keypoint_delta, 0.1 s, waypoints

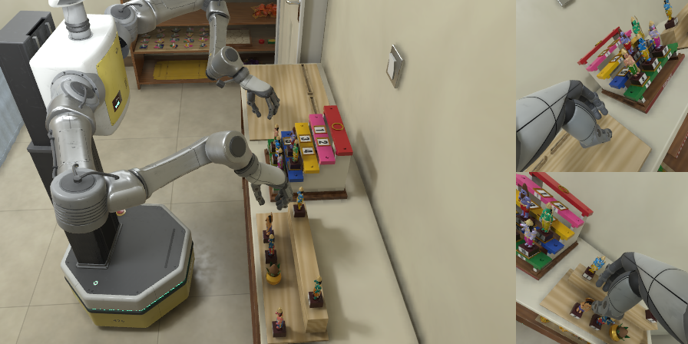R 44 877 827, 0 100 0, 100 0 7, 28, tips 15 28 134, 25 72 135, 6 73 135, -11 73 131. L 34 943 1312, 20 98 -7, -92 21 34, 27, tips 15 -29 134, 25 -72 135, 6 -73 135, -11 -73 131. Base. Camera 1045, 1 68 73, 100 -1 0

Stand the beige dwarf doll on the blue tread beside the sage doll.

R499531492505500500497500499t500500500m501499500 L500501500504499498496501501t500501500i500501500m500502499 B500500500
